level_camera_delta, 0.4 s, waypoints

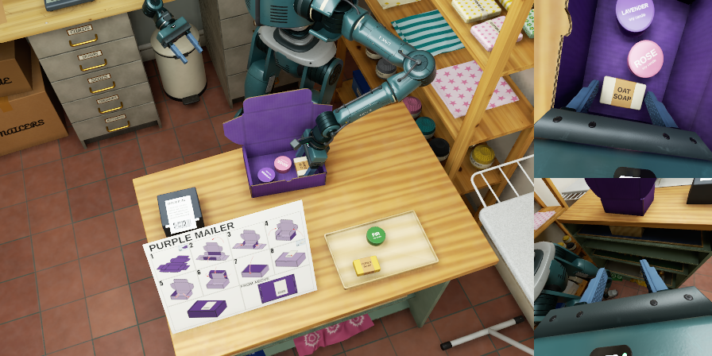R -301 1426 1419, 61 50 -61, -70 -1 -71, 58. L 68 1537 1031, -34 94 -6, -20 -1 98, 81. Base. Camera 2442, -3 84 54, 100 3 0

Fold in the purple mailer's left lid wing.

R580499431500488500500 L494404484500517503460 B500500500
